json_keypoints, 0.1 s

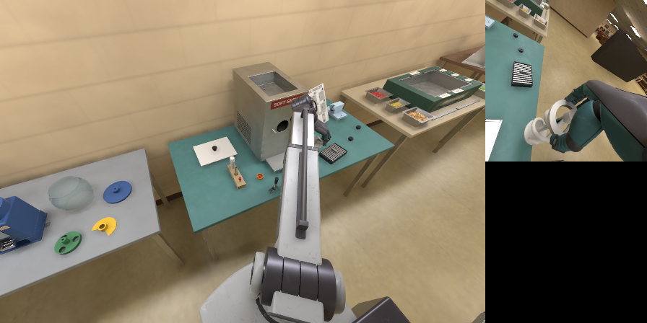R 508 -493 325, 0 0 -100, -50 -87 0, 68, tips 14 8 123, 22 89 123, 4 92 123, -13 87 120, -28 85 105. Base. Head -26 48. Camera 24 138 961, 60 -29 -75, -43 -90 0
{"arm": {"points": [507.6, -492.8, 445.5, 529.7, -454.5, 325.7, 486.3, -530.5, 325.3], "thumb": [14.4, 7.9, 122.9], "index": [21.7, 89.3, 122.7], "middle": [4.0, 91.7, 123.0], "ring": [-12.6, 86.8, 119.7], "little": [-28.1, 85.2, 105.2]}, "base": [0.0, 0.0, 0.000], "head": [-0.450, 0.846]}

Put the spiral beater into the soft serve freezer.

{"arm": {"points": [508.0, -493.6, 446.0, 526.4, -461.4, 326.2, 490.2, -524.8, 325.9], "thumb": [17.5, 56.9, 105.9], "index": [20.3, 58.1, 120.6], "middle": [3.8, 76.9, 121.9], "ring": [-11.8, 80.0, 119.7]}, "base": [-0.2, 22.6, -0.007]}
